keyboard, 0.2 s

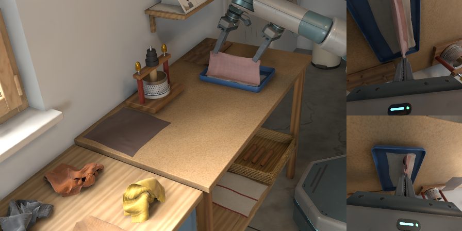R 314 876 1798, -50 87 5, -51 -25 -82, 2. L 144 870 1907, -43 90 0, -52 -25 -82, 2. Base. Camera 990, -4 54 84, 100 7 0

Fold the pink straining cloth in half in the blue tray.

R> r2 s1 i1 j1 x2 L> a1 r5 s1 i1 j1 x2
